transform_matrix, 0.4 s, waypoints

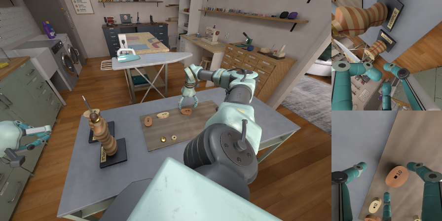R 289 -714 60, 5 -5 -100, -67 74 -7, 101, tips 0 -58 147, 51 30 147, -51 30 147. L 562 -74 243, 24 -59 -77, -29 71 -64, 9, tips 0 0 147, 17 -9 108, -16 -10 108. Base. Head -59 42. Camera 68 -75 598, 38 -63 -67, -85 -52 0
right matrix: -0.742 -0.669 0.047 0.289 -0.671 0.740 -0.055 -0.714 0.001 -0.072 -0.997 0.060; gripper: 0.101; thumb: 0.000 -0.058 0.147; index: 0.051 0.030 0.147; middle: -0.051 0.030 0.147
left matrix: -0.927 -0.288 0.239 0.562 -0.374 0.712 -0.594 -0.074 0.001 -0.641 -0.768 0.243; gripper: 0.009; thumb: 0.000 0.000 0.147; index: 0.017 -0.009 0.108; middle: -0.016 -0.010 0.108
base: 0.000 0.000 0.000
head: -1.026 0.735

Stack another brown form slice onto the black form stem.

right matrix: -0.773 -0.633 0.043 0.289 -0.635 0.771 -0.055 -0.710 0.001 -0.070 -0.998 0.032; thumb: 0.000 -0.059 0.147; index: 0.051 0.029 0.147; middle: -0.051 0.029 0.147
left matrix: -0.927 -0.289 0.238 0.561 -0.374 0.711 -0.596 -0.074 0.003 -0.641 -0.767 0.243; gripper: 0.010; index: 0.017 -0.010 0.108; middle: -0.016 -0.009 0.108
